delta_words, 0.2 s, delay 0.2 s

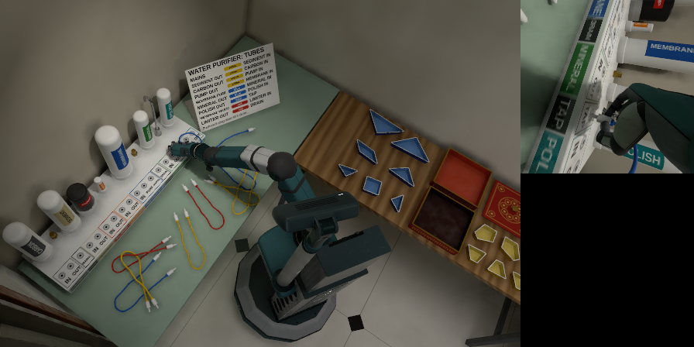R -181 1503 889, -21 59 78, -97 -4 -22, 3, tips 17 33 107, 18 57 109, 6 45 63. Base. Camera 1580, 10 89 45, 99 -11 0

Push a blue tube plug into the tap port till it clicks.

R left 2 down 3 away 2 tipaway 0 close 3t505516492i504483487m500500501 B500500500
